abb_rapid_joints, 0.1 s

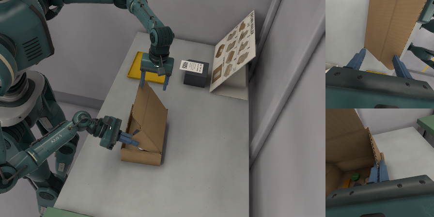R joints 7 31 -52 114 -38 -61 73, 466 -135 123, 93 -2 -37, -2 -100 0, 2. L joints 91 13 -90 74 94 -91 -31, 508 28 268, -6 -1 -100, -100 2 6, 72. Torso joints 495. Base. Camera 552 -803 1016, 0 69 -72, 99 9 8
T_ROB_R: MoveAbsJ [7.4,31.0,-51.7,114.4,-38.0,-60.9,73.0], vmax, fine, tool0;
T_ROB_R: g_MoveTo 2.2;
T_ROB_L: MoveAbsJ [90.8,13.5,-90.2,74.1,94.2,-91.4,-30.5], vmax, fine, tool0;
T_ROB_L: g_MoveTo 72.2;
Set_torso [495.1];
Set_base [0.0,0.0,0.0];

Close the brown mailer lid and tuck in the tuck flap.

T_ROB_R: MoveAbsJ [7.4,31.1,-51.6,114.4,-37.6,-60.8,73.1], vmax, fine, tool0;
T_ROB_R: g_MoveTo 0.0;
T_ROB_L: MoveAbsJ [89.9,15.0,-90.5,78.2,93.5,-90.6,-28.6], vmax, fine, tool0;
Set_base [0.1,0.0,0.0];
